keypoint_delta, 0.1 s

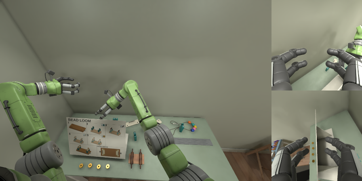R -217 534 395, -74 62 -27, 8 48 87, 47, tips 19 -32 147, 18 31 147, -18 31 147, -18 -31 147. L -359 377 491, 56 41 72, 79 0 -61, 49, tips 19 32 132, 18 -33 132, -18 -33 132, -18 32 132. Base. Camera 846, 0 65 76, 100 0 0

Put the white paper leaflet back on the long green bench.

R482504503502495489501502495t500499500i500502500m500502500r500498500 L500500500504500497497500503t500500500i500500500m500500500r500500500 B500500500
